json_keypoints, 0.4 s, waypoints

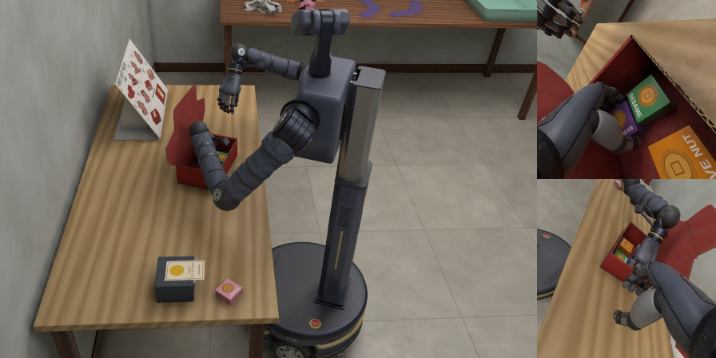R 433 -248 925, 0 3 -100, -2 100 3, 43, tips 15 17 124, 21 76 125, 4 76 125, -13 77 122, -28 78 110. L 470 -46 800, 14 0 -99, -3 100 0, 56, tips 15 -10 124, 21 -81 125, 4 -80 125, -13 -80 121, -28 -79 109. Base. Camera -214 1536 2069, 20 -75 -62, -96 -29 4
{"right": {"points": [433.3, -251.1, 1044.8, 433.8, -279.7, 924.1, 432.9, -216.3, 925.7], "thumb": [15.0, 17.5, 124.2], "index": [21.0, 76.0, 125.3], "middle": [4.3, 75.8, 124.9], "ring": [-12.6, 76.5, 121.9], "little": [-28.0, 78.3, 109.5]}, "left": {"points": [454.0, -46.4, 918.6, 469.3, -7.9, 799.8, 471.3, -83.7, 799.7], "thumb": [15.1, -9.7, 124.4], "index": [21.1, -80.6, 125.3], "middle": [3.9, -80.5, 125.5], "ring": [-12.8, -80.3, 121.4], "little": [-27.8, -78.6, 109.5]}, "base": [0.0, 0.0, 0.000]}

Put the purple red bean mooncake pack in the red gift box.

{"right": {"points": [433.2, -250.8, 1044.9, 433.7, -279.1, 924.2, 432.8, -216.5, 925.7], "thumb": [15.3, 17.4, 124.6], "index": [20.9, 76.1, 125.3], "middle": [4.4, 75.9, 124.9], "ring": [-12.6, 75.8, 121.9], "little": [-27.9, 78.5, 109.5]}, "left": {"points": [453.5, -47.2, 918.8, 468.5, -3.3, 800.0, 470.9, -89.8, 799.8], "thumb": [15.5, -3.8, 124.4], "index": [21.1, -87.5, 125.3], "middle": [3.6, -87.1, 125.5], "ring": [-12.8, -87.2, 121.3], "little": [-27.8, -87.2, 109.0]}, "base": [-0.1, 0.0, 0.000]}
